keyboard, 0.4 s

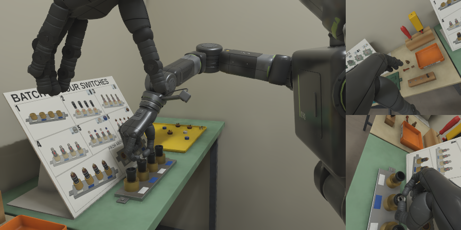R -91 280 698, 0 100 0, -64 0 -77, 5, tips 18 32 107, 18 59 108, 6 45 62, -10 42 56, -22 42 51. L -73 32 314, 0 100 0, 99 0 -13, 96, tips 15 12 123, 21 -106 124, 4 -106 125, -13 -107 122, -28 -104 102. Base. Camera 343, 0 22 98, 100 2 0

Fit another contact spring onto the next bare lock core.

R> f3 x5 thumb -1 -1 1 index 1 -2 -1 ring 0 2 -1
